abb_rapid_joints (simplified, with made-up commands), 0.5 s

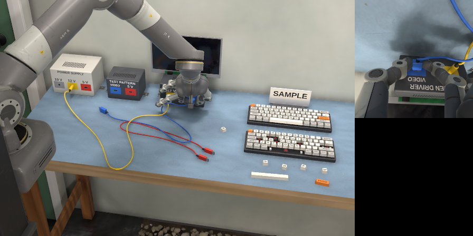R joints 24 56 -20 87 -97 -41 1, 676 -365 867, 48 4 -87, -10 99 -1, 15, tips 0 -13 176, 30 126 155, 0 25 178, -30 121 159. Torso joints 814. Camera -732 -653 1822, 79 20 -58, 24 -97 0
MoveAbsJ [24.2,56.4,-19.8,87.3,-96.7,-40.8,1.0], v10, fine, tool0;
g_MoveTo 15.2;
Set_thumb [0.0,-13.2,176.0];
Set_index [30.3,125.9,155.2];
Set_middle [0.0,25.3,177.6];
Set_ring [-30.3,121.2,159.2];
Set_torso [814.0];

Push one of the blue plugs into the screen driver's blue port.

MoveAbsJ [23.6,57.4,-20.0,85.1,-97.3,-41.0,3.2], v30, fine, tool0;
g_MoveTo 0.2;
Set_thumb [0.0,-3.0,172.1];
Set_index [30.3,126.0,155.1];
Set_middle [0.0,6.7,170.8];
Set_ring [-30.3,124.5,156.9];
